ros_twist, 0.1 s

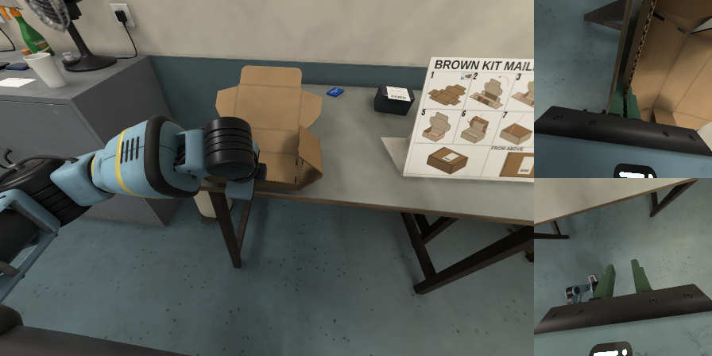R 393 -423 975, 21 -2 -98, -1 -100 2, 30. L 541 94 851, 48 -1 -88, 88 -1 48, 3. Base. Head 8 47. Camera 222 11 1214, 68 9 -73, 13 -99 0

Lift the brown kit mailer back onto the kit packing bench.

right_twist: {linear: {x: 0.000, y: 0.000, z: 0.000}, angular: {x: 0.00, y: 0.00, z: 0.00}}
right_gripper: {position: 0.030}
left_twist: {linear: {x: 0.005, y: -0.002, z: -0.013}, angular: {x: 0.02, y: 0.01, z: 0.03}}
left_gripper: {position: 0.000}
cmd_vel: {linear: {x: 0.000, y: 0.000}, angular: {z: 0.00}}
head: {pan: 0.00, tilt: 0.00}
